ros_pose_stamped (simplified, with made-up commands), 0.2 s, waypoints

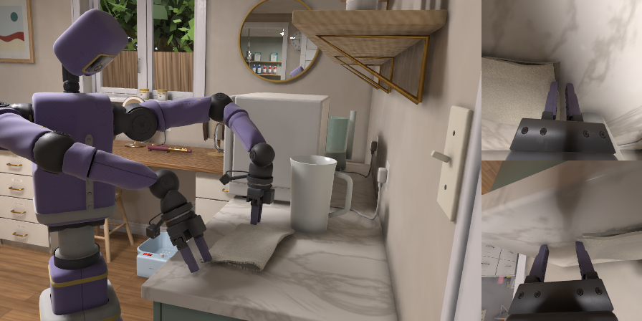R 407 198 897, 40 30 -86, -59 81 1, 43. L 255 428 904, -4 -4 -100, -59 81 -1, 12. Camera 1111 -113 1280, -85 48 -21, 49 87 4
right_pose: {position: {x: 0.4071, y: 0.1984, z: 0.8973}, orientation: {x: -0.296, y: 0.919, z: 0.085, w: 0.247}}
right_gripper: {position: 0.0433}
left_pose: {position: {x: 0.2548, y: 0.4284, z: 0.9044}, orientation: {x: 0.308, y: -0.951, z: 0.013, w: 0.023}}
left_gripper: {position: 0.0125}

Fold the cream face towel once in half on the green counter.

right_pose: {position: {x: 0.4073, y: 0.1976, z: 0.8942}, orientation: {x: -0.296, y: 0.919, z: 0.080, w: 0.247}}
right_gripper: {position: 0.0437}
left_pose: {position: {x: 0.2547, y: 0.4289, z: 0.9051}, orientation: {x: 0.309, y: -0.951, z: 0.009, w: 0.025}}
left_gripper: {position: 0.0245}
